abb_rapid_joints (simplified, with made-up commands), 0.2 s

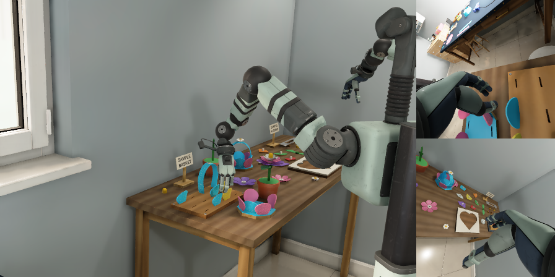R joints 153 25 55 88 68 -24 -30, 536 -171 390, 0 0 -100, 100 0 0, 81, tips 13 -10 103, 18 89 104, 3 90 105, -11 90 102. L joints 136 29 4 97 55 -50 121, 389 410 97, 18 -2 -98, 98 -12 18, 20, tips 12 -23 104, 19 -55 105, 5 -55 106, -9 -34 55. Torso joints 695. Base. Camera -1032 910 653, 93 -29 -24, -28 -96 5
T_ROB_R: MoveAbsJ [152.6,25.4,55.2,88.0,67.6,-23.7,-29.8], v10, fine, tool0;
T_ROB_R: g_MoveTo 80.6;
T_ROB_R: Set_thumb [12.5,-10.3,103.3];
T_ROB_R: Set_index [17.8,89.0,104.3];
T_ROB_R: Set_middle [3.3,89.6,105.3];
T_ROB_R: Set_ring [-10.6,89.9,102.2];
T_ROB_L: MoveAbsJ [135.7,28.7,3.5,97.0,54.7,-50.3,120.7], v10, fine, tool0;
T_ROB_L: g_MoveTo 19.8;
T_ROB_L: Set_thumb [12.4,-22.8,104.4];
T_ROB_L: Set_index [19.5,-55.4,105.1];
T_ROB_L: Set_middle [5.5,-55.0,105.6];
T_ROB_L: Set_ring [-8.5,-34.0,55.1];
Set_torso [694.8];
Set_base [0.0,0.0,0.0];

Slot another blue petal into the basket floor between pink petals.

T_ROB_R: MoveAbsJ [152.7,25.4,55.2,88.1,67.6,-23.7,-29.8], v10, fine, tool0;
T_ROB_L: MoveAbsJ [126.6,31.1,0.8,74.5,56.2,-63.8,125.4], v500, fine, tool0;
T_ROB_L: g_MoveTo 20.2;
T_ROB_L: Set_thumb [12.5,-23.2,104.0];
T_ROB_L: Set_index [19.5,-54.7,105.1];
T_ROB_L: Set_middle [5.5,-55.1,105.6];
T_ROB_L: Set_ring [-8.5,-34.0,55.2];
Set_base [-0.2,0.0,0.0];
